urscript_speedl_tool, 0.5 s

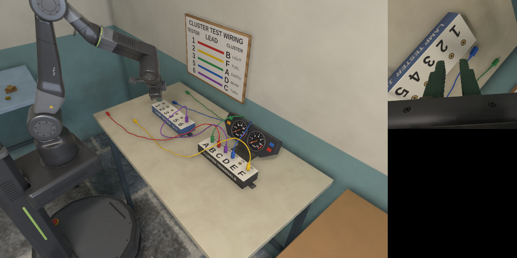R -174 625 1033, 3 86 52, -5 -51 86, 19. Base. Camera 761, -1 62 78, 100 2 0

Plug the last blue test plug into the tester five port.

speedl(in_tool([-0.075, 0.162, 0.068, 0.31, 0.69, 1.21]), a=5)
rq_move(210)
set_base([0.000, 0.000, 0.000])
